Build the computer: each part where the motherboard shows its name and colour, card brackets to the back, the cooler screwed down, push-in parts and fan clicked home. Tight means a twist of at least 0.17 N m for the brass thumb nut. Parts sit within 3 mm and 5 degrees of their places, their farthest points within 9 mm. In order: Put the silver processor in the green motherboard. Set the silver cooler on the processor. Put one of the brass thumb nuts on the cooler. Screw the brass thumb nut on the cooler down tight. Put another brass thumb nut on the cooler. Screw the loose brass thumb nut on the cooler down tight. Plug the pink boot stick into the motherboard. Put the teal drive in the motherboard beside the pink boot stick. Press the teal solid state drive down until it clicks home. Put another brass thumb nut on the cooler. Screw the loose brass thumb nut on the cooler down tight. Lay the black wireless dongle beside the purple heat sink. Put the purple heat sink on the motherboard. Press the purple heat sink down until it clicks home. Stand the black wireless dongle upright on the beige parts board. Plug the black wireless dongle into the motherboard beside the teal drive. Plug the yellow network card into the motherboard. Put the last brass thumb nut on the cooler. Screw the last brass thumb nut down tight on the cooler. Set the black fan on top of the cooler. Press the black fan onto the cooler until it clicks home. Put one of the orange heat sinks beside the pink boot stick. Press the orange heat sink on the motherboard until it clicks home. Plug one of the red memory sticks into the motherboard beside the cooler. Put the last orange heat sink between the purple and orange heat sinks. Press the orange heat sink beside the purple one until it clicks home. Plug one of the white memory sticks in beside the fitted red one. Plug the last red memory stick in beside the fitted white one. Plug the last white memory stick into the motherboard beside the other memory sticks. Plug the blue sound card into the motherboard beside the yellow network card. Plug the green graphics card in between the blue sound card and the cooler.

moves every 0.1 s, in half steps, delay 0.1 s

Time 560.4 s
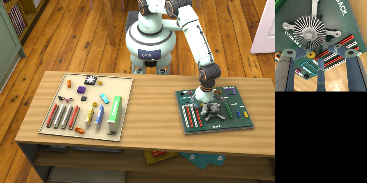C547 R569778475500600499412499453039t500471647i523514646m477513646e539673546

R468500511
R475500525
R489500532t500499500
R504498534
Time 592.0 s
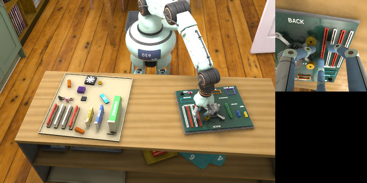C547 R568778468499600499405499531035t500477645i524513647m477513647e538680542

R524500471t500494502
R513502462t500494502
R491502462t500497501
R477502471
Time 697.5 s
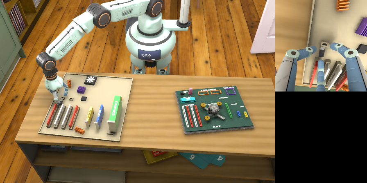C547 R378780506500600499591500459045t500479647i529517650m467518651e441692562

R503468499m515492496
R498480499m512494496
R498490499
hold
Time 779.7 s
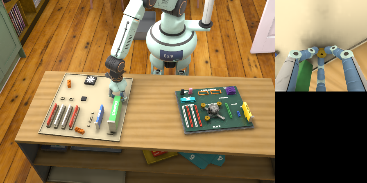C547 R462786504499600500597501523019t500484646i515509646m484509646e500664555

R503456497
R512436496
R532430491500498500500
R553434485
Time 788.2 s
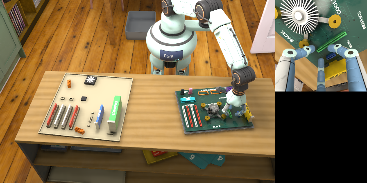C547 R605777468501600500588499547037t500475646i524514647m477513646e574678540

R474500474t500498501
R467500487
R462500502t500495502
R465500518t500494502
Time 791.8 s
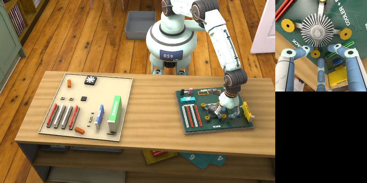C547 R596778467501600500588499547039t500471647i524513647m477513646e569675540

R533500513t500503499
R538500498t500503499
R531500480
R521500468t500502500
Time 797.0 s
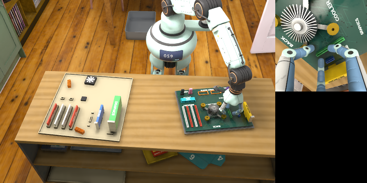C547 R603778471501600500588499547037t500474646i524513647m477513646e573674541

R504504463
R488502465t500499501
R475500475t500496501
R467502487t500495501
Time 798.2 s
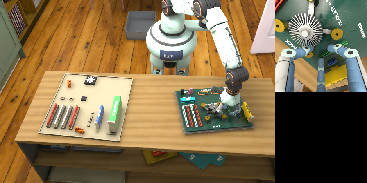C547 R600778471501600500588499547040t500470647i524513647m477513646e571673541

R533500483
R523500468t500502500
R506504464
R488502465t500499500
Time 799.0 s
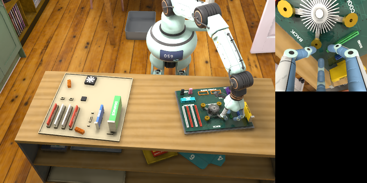C547 R600778462501600499588499547036t500476646i524513647m477513646e572682538

R478500517t500496501
Rt500499500
Rt500502500
hold
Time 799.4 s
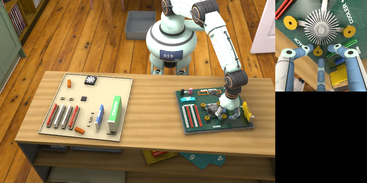C547 R597778464501600500588499547040t500470647i524513647m477513646e570678539

hold
Rt500501500
R498500510
R499500523
R506500533
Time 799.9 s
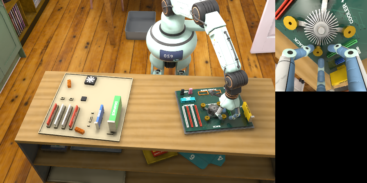C547 R596778465501600500588499547039t500472647i524513647m477513646e570678539

R518498531t500502499
R529500520
R537500504t500502499
R534502490t500502499
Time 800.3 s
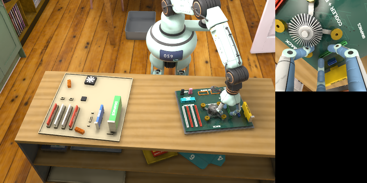C547 R600778471501600499588499547038t500472647i524513647m477513646e571673542

R526500474
R511502468
R497502464t500498501
R482502469
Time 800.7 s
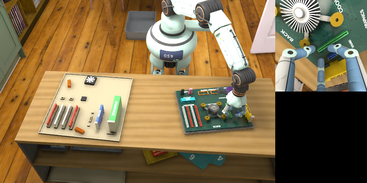C547 R605778467501600500588499547036t500476645i524513647m477513646e574679540

R469502479t500496502
R461500495t500494502
R461500511t500493502
R470502521t500494502
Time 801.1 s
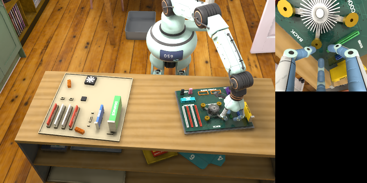C547 R600778462501600499588499547036t500476646i524513647m477513646e572682538

R486500514
Rt500501500
Rt500503499
hold
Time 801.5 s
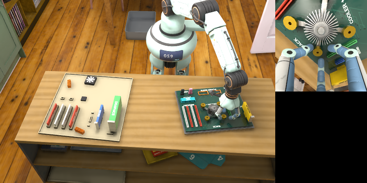C547 R597778465501600500588499547040t500470648i524513647m477513646e570678539

R499500508
R499498523
R506498533
R520498531
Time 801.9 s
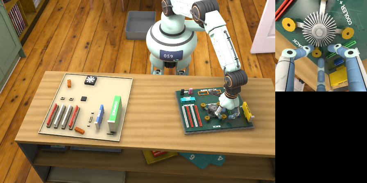C547 R596778467501600500588499547039t500471647i524513647m477513646e569676539

R529500520t500502499
R535500505t500502499
R532502489t500502499
R527500474t500502500
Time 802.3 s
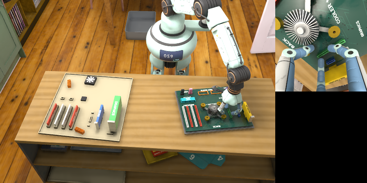C547 R602778471501600500588499547038t500473646i524513647m477513646e572674542

R514500465
R498502462t500499501
R482502469t500498501
R469502479t500496501
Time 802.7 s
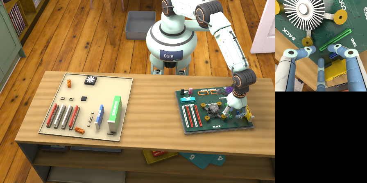C547 R605778465501600500588499547035t500477646i524513647m477513646e574681539

R461500495t500494501
R461500511t500493502
R469502529t500494501
R485500537
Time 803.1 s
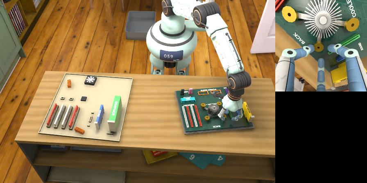C547 R598778463501600500588499547039t500472647i524513647m477513646e570680538

R503498536t500501500
R519500529t500503500
R529500518
R535500505t500503499
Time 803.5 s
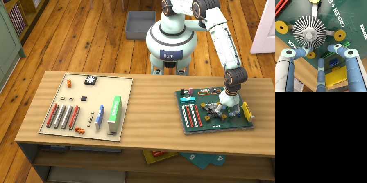C547 R598778470501600500588499547040t500470647i524513647m477513646e570673541

R536496491
R537488476t500503499
R523488464
R498496456t500499500
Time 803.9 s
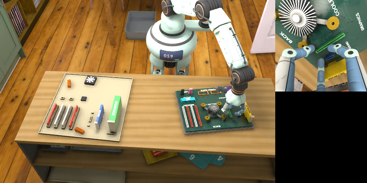C547 R606777469501600500588499547037t500474646i524513647m477513646e574677541

R477500461
R461500474
R455500493
R456500513
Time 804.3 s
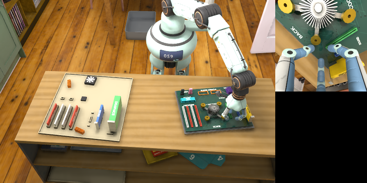C547 R602776461501600500588499547038t500473646i524513647m477513646e572683537

R469502520500494500500
R483506510500480500500
R496510500500470500500
R498514499500468500500
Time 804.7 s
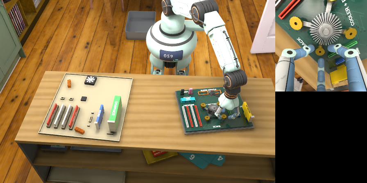C547 R595777464501600500585499553038t500473646i524513647m477513646e569678538

R498510499500476500500
R500504500500488500500
hold
hold
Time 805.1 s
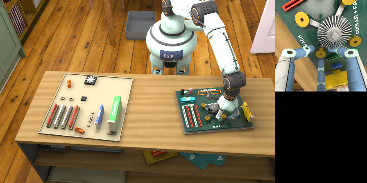C547 R595779463501600500574499567038t500473646i524514647m477513646e569679538

hold
Rt500504500i495497500m504498500
hold
Rt500504500m504498500
Rt500504500i495497500m504498500
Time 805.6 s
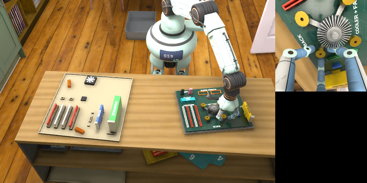C547 R595779464501600500574499567032t500475646i521512647m479512647e569679538

Rt500504500i495497500m504498500
Rt500504500i495497500m504498500
Rt500504500i495497500m504497500
Rt500499500i499500499m504497500
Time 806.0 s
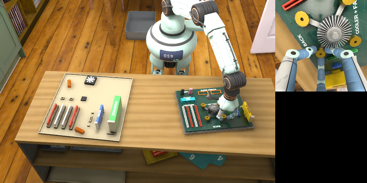C547 R595779463501600500574499567023t500480646i516509647m483510647e569679538

Rt500501499i497498498m501499499
Rt500510496i487492493m512493494
Rt500517492i478488487m519489488
Rt500517492i478488486m520489487
R500500500499516502500i479488487
R500498500499544502500
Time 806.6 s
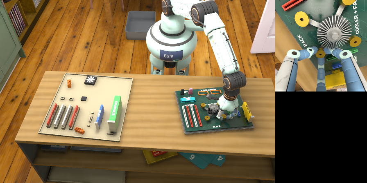C547 R595779464501600500574499567018t500482646i514507646m485509646e569679538

R500498500500564500500i479490487m519488488
R500498500500570500500
R498498499500570500500
R498498499500570500500
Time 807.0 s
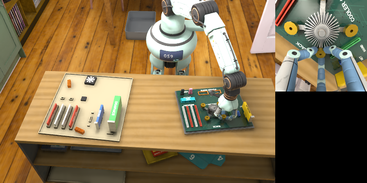C547 R595779463501600500595500532018t500482646i514507646m486509646e569679538

R498498499500554500500
R500498500500526500500t500517492i475489485m521486486
Rt500519490i473487482m524484483
Rt500518491i474489484m522485485
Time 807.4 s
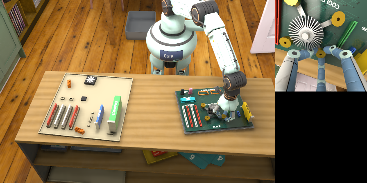C547 R595779463501600499600499495017t500482646i514507646m486509646e569679538

Rt500519490i473488482m524484483
R498498499500498500500t500510496i485493493m513491493
R498498499500494500500t500499500i500499500m501500500
R498498499500472500500t500498500i502501500m498501500
R500500500500434500500t500496500i503502500m497502500
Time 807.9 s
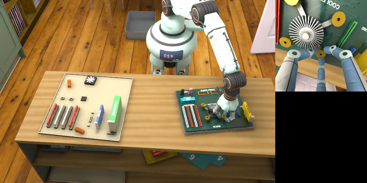C547 R595779463501600499600499497019t500482646i515507647m485509646e569679538

R500500500500410500500t500493500i507504499m494503499
R499500502500400500500t500493500i507505499m493504499
R499500502500422500500t500496500i505504500m495502500
R500500500500462500500
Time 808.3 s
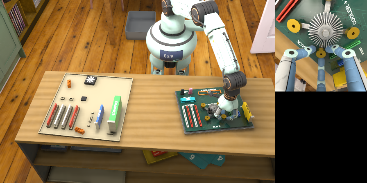C547 R595779463501600500584500554031t500475646i520511646m480512646e569679538

hold
hold
Rt500504500i496497500m504498500
hold
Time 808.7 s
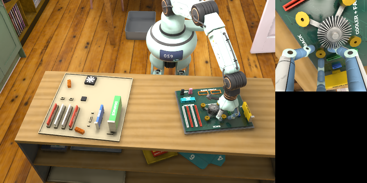C547 R595779463500600500574500567036t500474646i523513647m477513646e569679538

Rt500504500i495497500m504498500
Rt500504500i495497500m504498500
Rt500504500i495498500m504498500
Rt500504500i495497500m504498500
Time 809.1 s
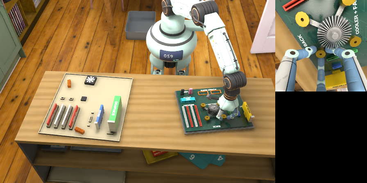C547 R595779463500600500574500567025t500479646i517510647m482511646e569679538

Rt500504500i495497500m504498500
Rt500499500i498499499m501499500
Rt500508496i488493493m511493494
Rt500517491i478487485m521487486
R500500500500504500500t500523488i472484479m528484480
